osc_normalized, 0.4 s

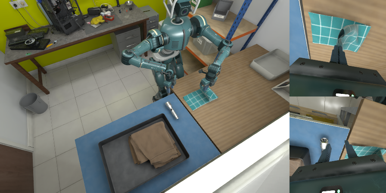R 402 -254 123, 14 8 -99, -44 90 1, 44. L 533 -14 130, 9 -1 -100, 1 100 -1, 2. Base. Camera 908 -689 1021, -50 21 -84, 44 90 -4

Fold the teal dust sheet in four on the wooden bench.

[0.000, 0.000, 0.000, 0.000, 0.000, 0.000, 0.20, -0.004, -0.149, -0.075, 0.004, -0.011, 0.001, 1.00, 0.000, 0.000, 0.000]
